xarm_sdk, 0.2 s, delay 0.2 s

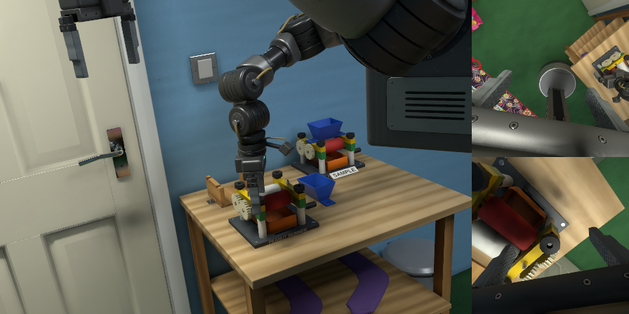R 491 -102 120, 0 0 -100, -41 91 0, 110. L 556 226 518, 0 0 -100, 0 -100 0, 110. Base. Camera -55 778 611, 53 -78 -34, -84 -52 -12
right.set_servo_cartesian([490.9, -102.0, 119.9, -180.0, -0.2, -155.8])
right.set_gripper_position(850)
left.set_servo_cartesian([555.6, 225.8, 517.9, 180.0, 0.0, 0.0])
left.set_gripper_position(850)
base.move(0.0, 0.0, 0.0)

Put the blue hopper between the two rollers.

right.set_servo_cartesian([488.2, -125.9, 148.0, -180.0, -0.2, -152.7])
left.set_servo_cartesian([555.6, 225.4, 518.0, 180.0, 0.0, 0.0])
